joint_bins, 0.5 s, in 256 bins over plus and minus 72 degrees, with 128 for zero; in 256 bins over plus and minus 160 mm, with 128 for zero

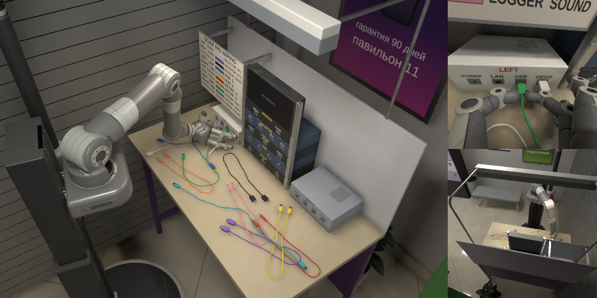R joints -36 80 14 88 59 -76 89, 657 419 44, 91 12 -40, 15 -99 3, 8, tips 0 -18 158, 30 95 176, 0 14 161, -30 94 177. Torso joints 954. Camera 146 -994 1338, 25 68 -69, 94 -35 0

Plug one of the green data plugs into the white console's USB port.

128 129 128 125 127 131 126 0 128 130 126 128 128 128 128 124 125 128 128 128 128
